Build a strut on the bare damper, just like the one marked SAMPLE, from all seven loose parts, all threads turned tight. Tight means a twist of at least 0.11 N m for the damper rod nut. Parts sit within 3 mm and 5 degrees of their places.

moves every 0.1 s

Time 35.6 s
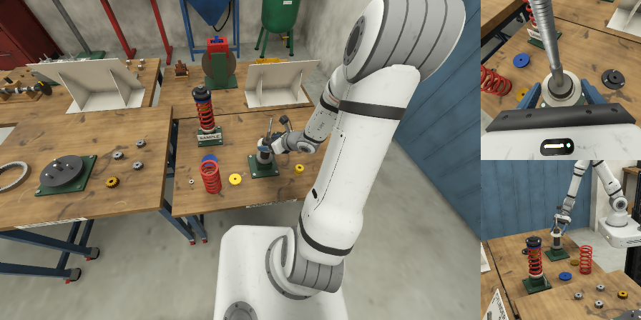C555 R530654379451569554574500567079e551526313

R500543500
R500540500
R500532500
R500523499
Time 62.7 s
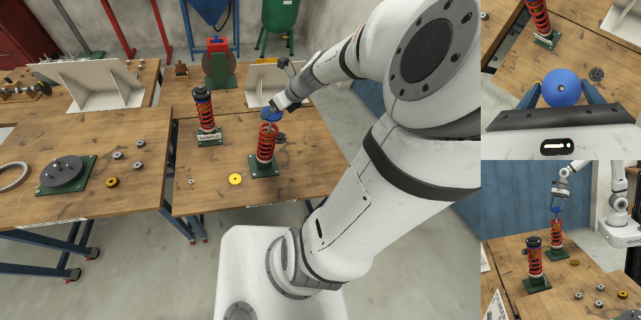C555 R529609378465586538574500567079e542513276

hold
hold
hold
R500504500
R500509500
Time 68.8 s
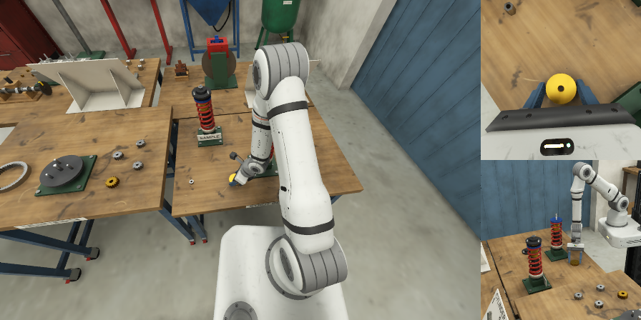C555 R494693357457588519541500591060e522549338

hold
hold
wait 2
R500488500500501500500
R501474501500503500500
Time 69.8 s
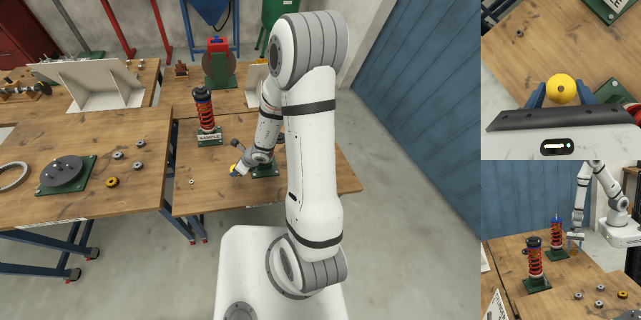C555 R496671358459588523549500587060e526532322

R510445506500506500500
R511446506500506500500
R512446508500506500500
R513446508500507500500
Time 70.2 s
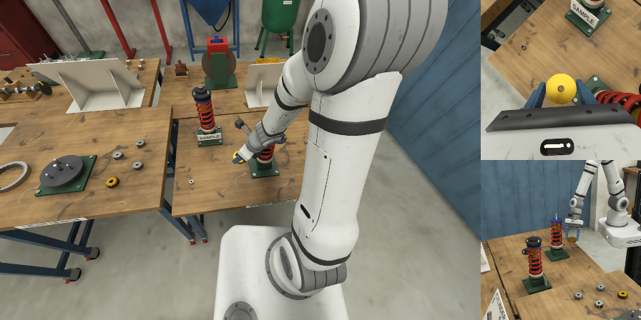C555 R501649361461588527556500583060e533520300

R514446509500507500500
R516447510500507500500
R518448511499506500500
R520449512499506500500
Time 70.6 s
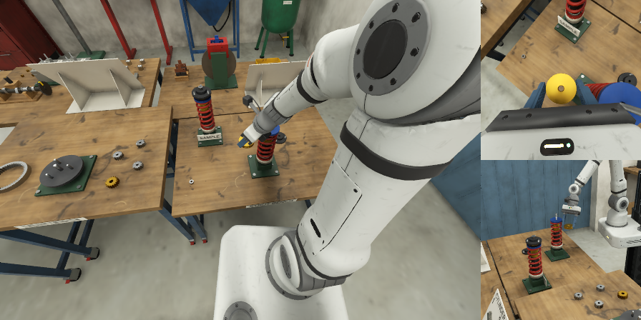C555 R507629365463588530563500577059e537514282

R523451514500507500500
R526454517500507500500
R533463520500507500500
R538474524500506499500
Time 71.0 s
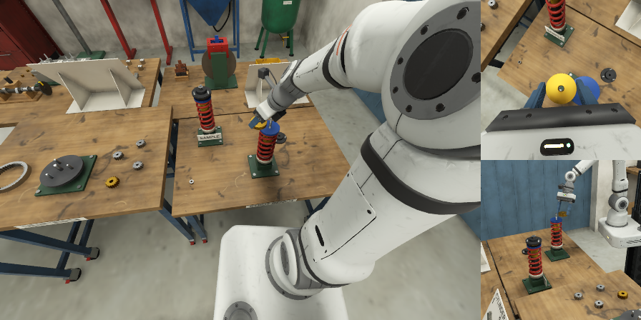C555 R519612372466588533570500571059e540512273

R538489524500505500500
R532499520500504500500
R519503512500503500500
R508502504
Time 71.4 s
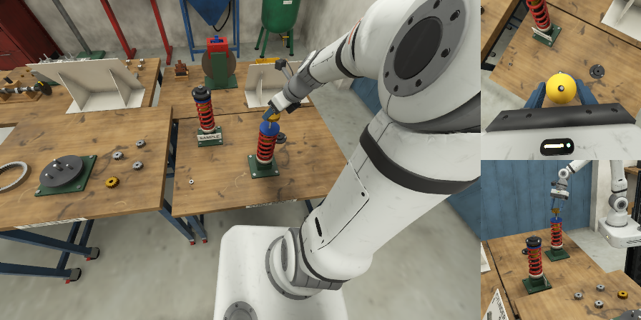C555 R529611378468588535574500567059e541513278

hold
hold
hold
R499503500
R499507500
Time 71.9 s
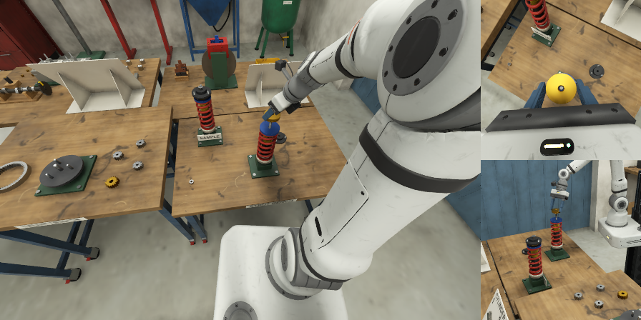C555 R529612379468588535574500567059e542513278

R499511500
R500513500
R500517499
R500520500
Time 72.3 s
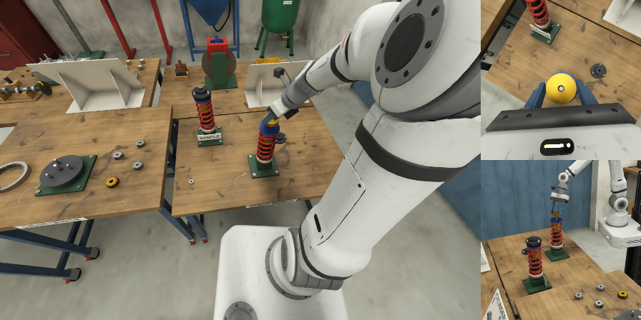C555 R529618379468588535574500567059e542514282

R500519500
R500517500
R500511499
R500507500
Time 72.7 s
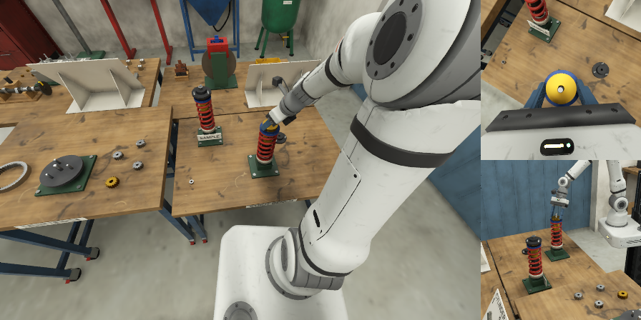C555 R529624379468588535574500567059e542515286

hold
hold
R500501499500500500516
hold
hold
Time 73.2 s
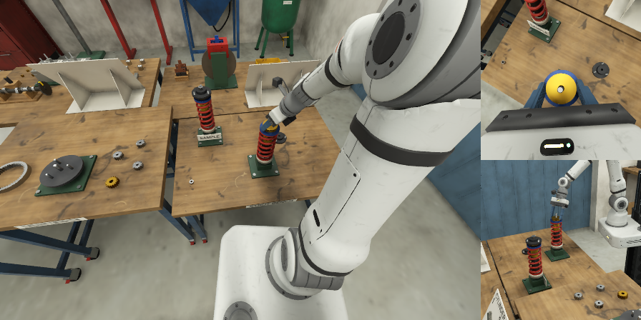C555 R529625379468588535574500567064e542515286

hold
hold
hold
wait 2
R494499515501499500500
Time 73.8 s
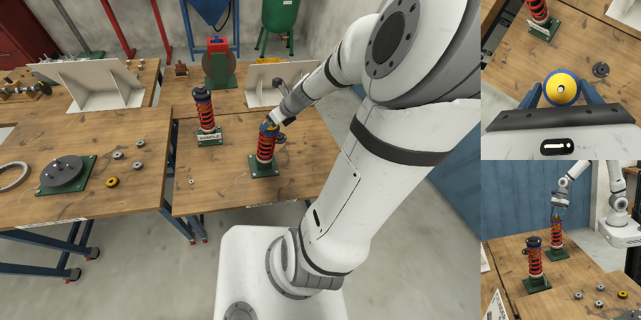C555 R529625379468588535574500567075e542515286

R489499531501498500512
R489503546500497500500
R496509551500497501523
R505517551501497501500
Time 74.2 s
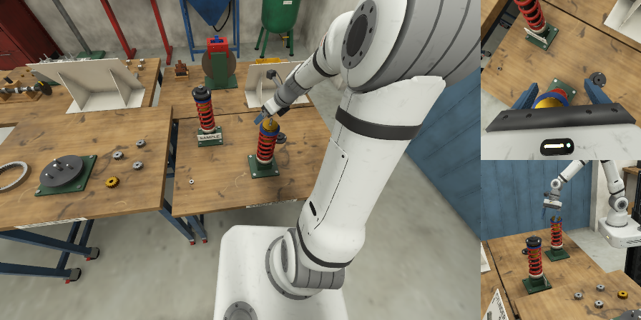C555 R526626394467588534572500570096e542519300

R512525547502497501512
R517533541502497501500
R521538535501496501500
R523542529501496501500
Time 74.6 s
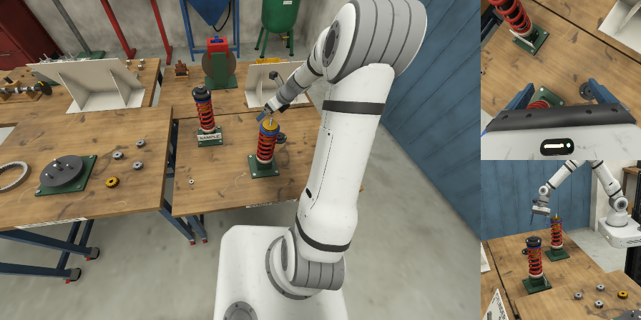C555 R532638411464587533568500573108e546530319

R523545525502497501500
R523546520502497501500
R524547518501497501500
R525548515501496501500
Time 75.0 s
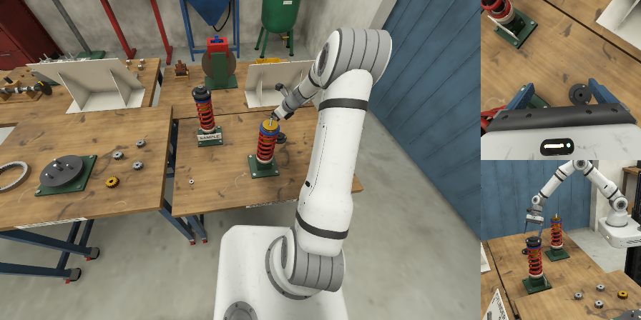C555 R541656420461586532564500577108e553543334

R525549513501496501500
R524548511501497501500
R524547509501497501500
R521542507501497500500
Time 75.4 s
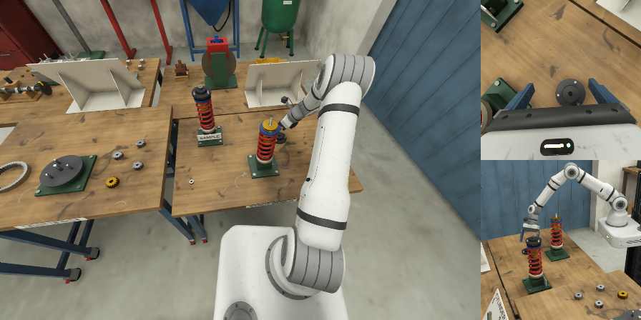C555 R551676425458585531560501580108e561558344

R517533505501498500500
R509518503501499500500
R504507500
hold
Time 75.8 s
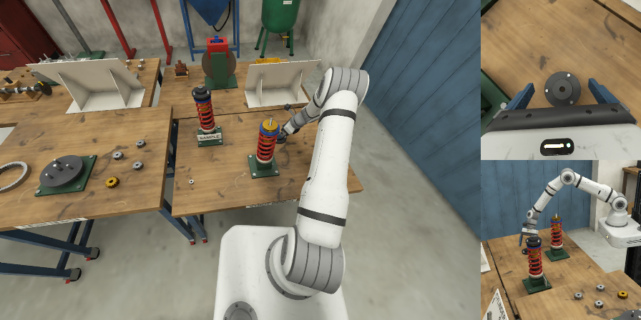C555 R555685426457585531558500581108e564566348

hold
hold
R501507501
R501515501
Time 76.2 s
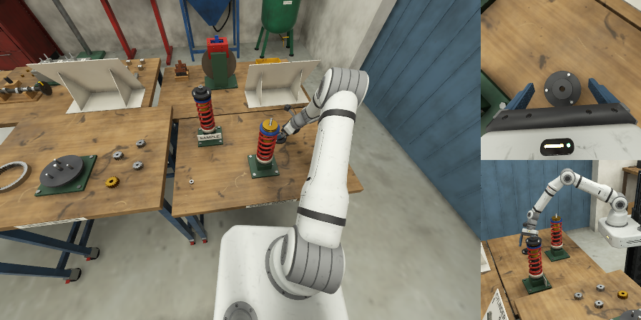C555 R555687426457585531558500581108e565567349

R501519501
R501515501
R501510500
R500507500
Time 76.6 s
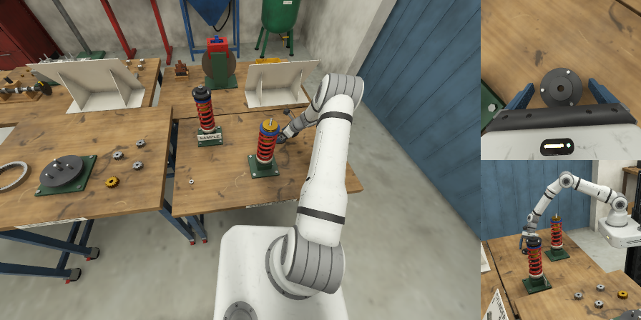C555 R556692426457585531558500581108e565571350

hold
hold
hold
R500500499500500500463
hold
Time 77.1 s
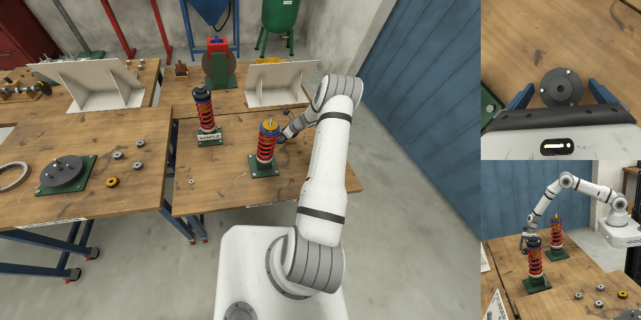C555 R556693426457585531558500581107e565572351

hold
hold
hold
hold
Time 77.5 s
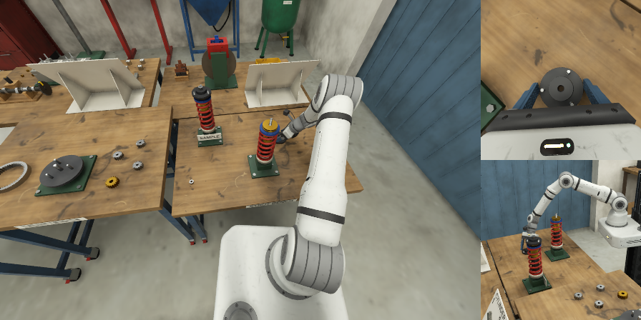C555 R556693426457585531558500581088e565572351

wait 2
R499486498500501500500
R498471496500502500500
R496454492501504500500
R493447487500504500500
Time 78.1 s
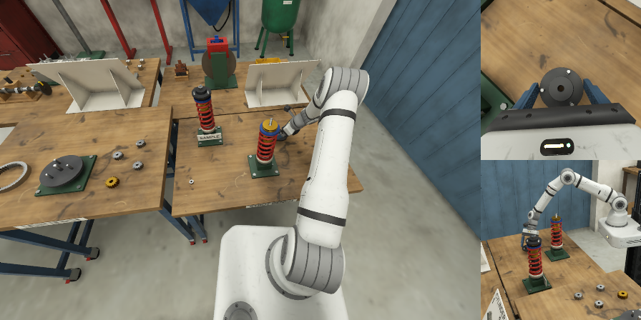C555 R555684425458585532561500579088e564564347

R491443484500504500500
R489443482500504500500
R489444480500505501500
R489444479500505501500
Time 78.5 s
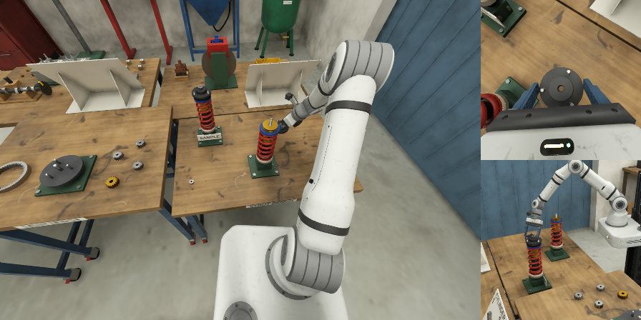C555 R551662418460585535566499575088e559545335

R489444479500505500500
R488444479500504500500
R488445479499504500500
R488446478499505500500
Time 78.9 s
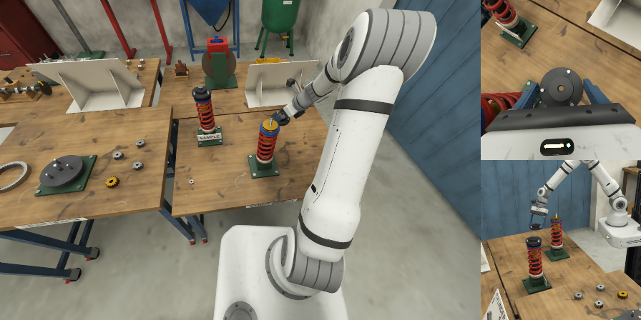C555 R546640409462585538570500571088e553530319

R488446477500505500500
R487446476500504500500
R485448474500504500500
R483453470500505500500
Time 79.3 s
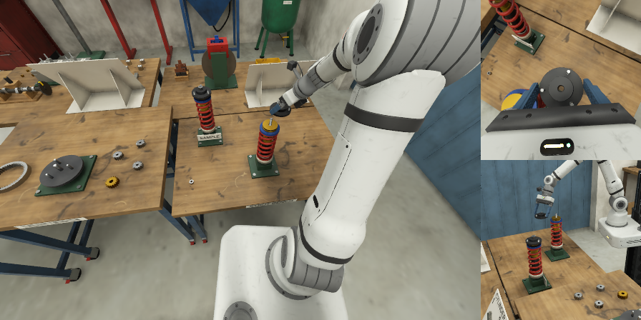C555 R541619400465585540575500566088e547519300

R480464463500505500500
R477478457500504501500
R477493458500504501500
R481502464500503500500
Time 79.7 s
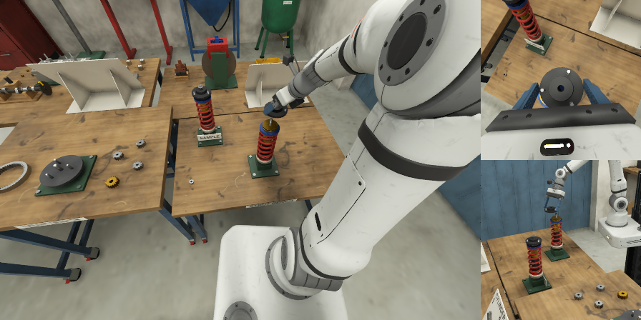C555 R532610384467584542579500561088e542513280

R489504479
R496502492
hold
hold
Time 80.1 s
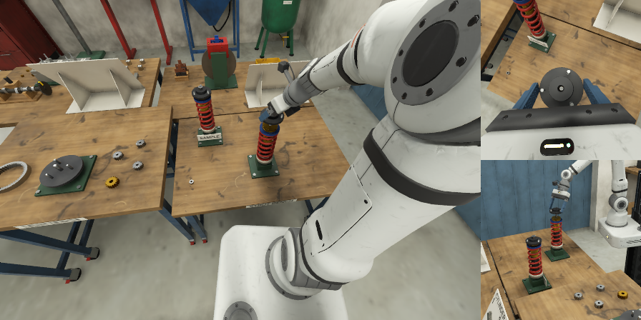C555 R529611378468585543580500560088e541513275

hold
hold
R500503500
R499508500
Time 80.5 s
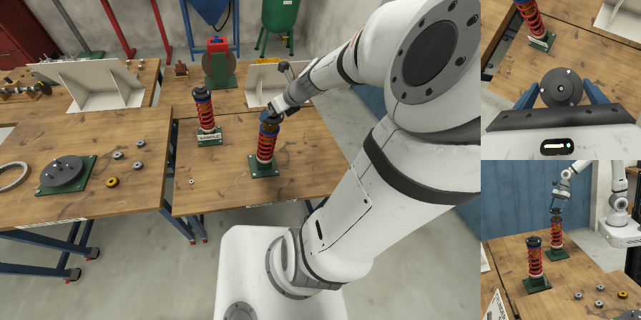C555 R530611379468585543580499560088e541513275

R499513500
R500514500
R500516499
R500516499
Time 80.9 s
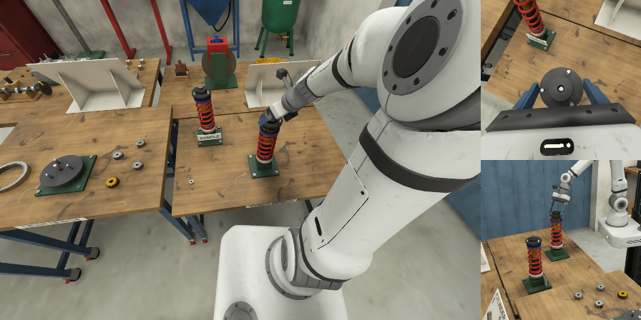C555 R529617379468585543580499560088e542513279

R500513500
R500507500
R500502499
R500500499
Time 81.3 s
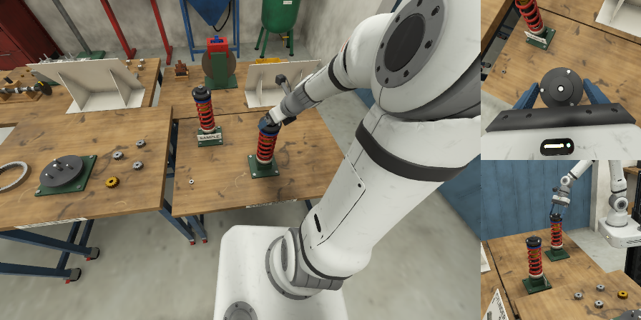C555 R529621379468585543580499560088e542514282

hold
hold
R500501500500500500516
hold
hold
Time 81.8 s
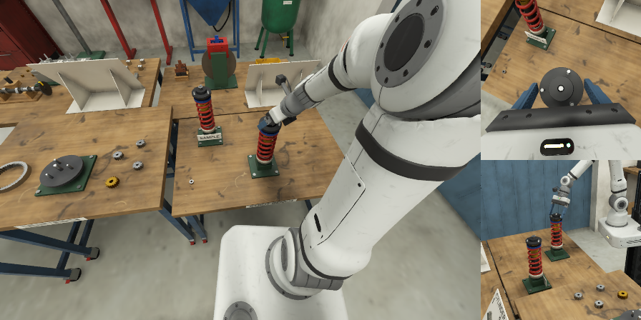C555 R529621379468585542580500560095e542514282

hold
hold
hold
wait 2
R486500507501492495500
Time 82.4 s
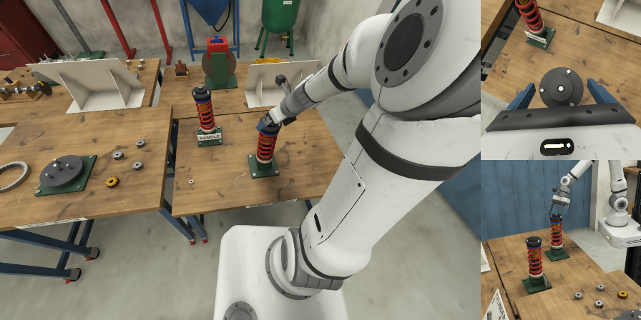C555 R529621379468585543580499561104e542514282

R472501513503482489500
R458509512504474484500
R453516504504470482500
R451523495503468482500
